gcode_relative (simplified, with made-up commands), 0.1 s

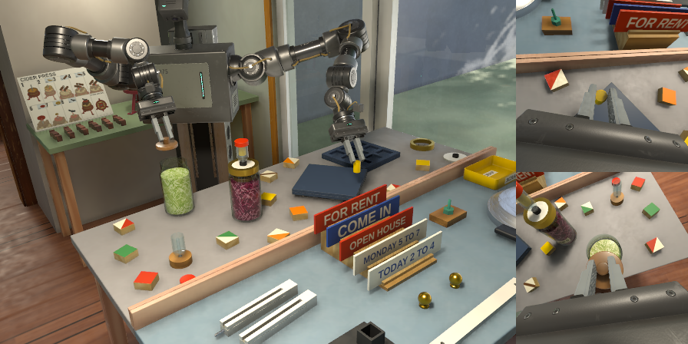R 503 40 234, 51 36 -78, 57 -82 0, 20. L 436 621 127, 65 27 -71, 38 -92 0, 20. Base. Camera 1856 521 737, -90 -14 -41, -12 99 -6

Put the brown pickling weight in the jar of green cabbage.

T1 G91 G1 X8.1 Y5.2 Z-3.1 A0.0 B0.0 C0.0 S0.0
T2 G91 G1 X0.0 Y0.0 Z0.0 A0.0 B0.0 C0.0 S0.0
